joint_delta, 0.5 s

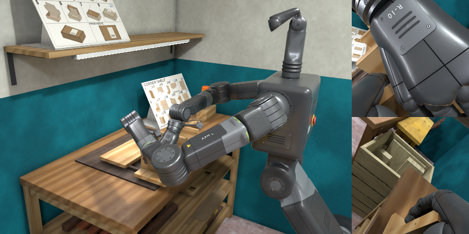R joints 78 2 -93 84 82 -47 -10, 377 187 93, 2 1 -100, -1 100 1, 35, tips 14 22 124, 21 72 125, 5 72 125, -13 72 122, -29 74 109. L joints 55 44 -54 88 94 -75 -58, 471 176 93, 3 -1 -100, -1 100 -1, 35, tips 15 -22 125, 21 -72 125, 4 -72 125, -13 -72 122, -28 -74 109. Torso joints 315. Base. Camera -175 1117 689, 46 -82 -34, -87 -50 3

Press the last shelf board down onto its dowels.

R504507509507518481498499t500500500i499499500m500500500l501500500 L508502501503505478509499t501499500i500501500m500500500r500501500l500500500 T498 B500500500
